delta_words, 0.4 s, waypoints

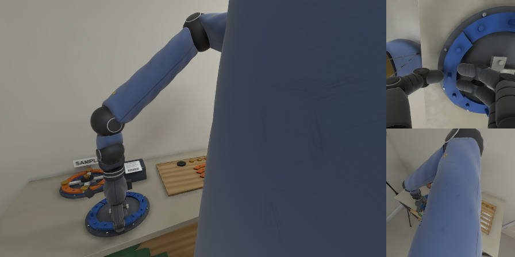R -253 465 487, 0 100 -1, -41 1 91, 21, tips 0 -23 159, 15 20 160, -15 21 161. Base. Camera 491, 0 26 97, 100 1 0

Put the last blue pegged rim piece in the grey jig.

R down 8 near 1 tipaway 0 close 15t500508496i500494497m500493497 B500500500
